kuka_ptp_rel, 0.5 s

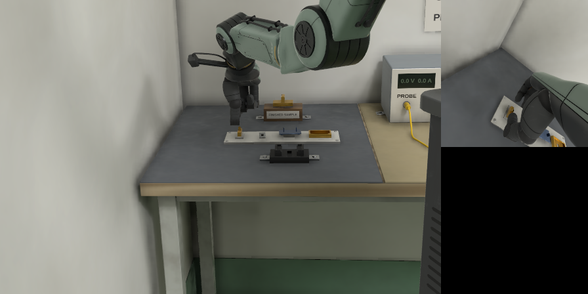R joints -7 30 60 -22 -60 38, 771 34 863, 0 0 -100, 90 -43 -1, 18, tips 22 31 129, 23 82 131, 8 52 90, -13 48 80. Torso joints 748. Camera -588 501 1300, 90 -28 -33, -31 -95 -5

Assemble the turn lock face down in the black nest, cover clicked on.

PTP_REL {A1 0.27, A2 0.53, A3 -2.11, A4 -0.21, A5 1.57, A6 0.41}
GRIP(17.6)
